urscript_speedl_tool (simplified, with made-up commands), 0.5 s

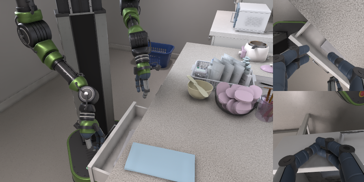R -162 675 568, 27 96 -12, 38 0 92, 0, tips 0 -5 144, 12 3 146, -12 3 144. L 30 510 758, 0 100 0, 30 0 -95, 36, tips 0 27 145, 12 -26 146, -12 -26 146. Camera 1375, 0 55 83, 100 0 0

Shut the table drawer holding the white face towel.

right: speedl(in_tool([-0.118, -0.001, 0.038, 0.00, 0.00, 0.00]), a=5)
right: rq_move(255)
right: set_thumb([0.000, 0.000, 0.000])
right: set_index([0.000, 0.000, 0.000])
right: set_middle([0.000, 0.000, 0.000])
left: speedl(in_tool([-0.001, 0.000, 0.000, 0.00, 0.00, 0.00]), a=5)
left: rq_move(182)
left: set_thumb([0.000, 0.000, 0.000])
left: set_index([0.000, 0.000, 0.000])
left: set_middle([0.000, 0.000, 0.000])
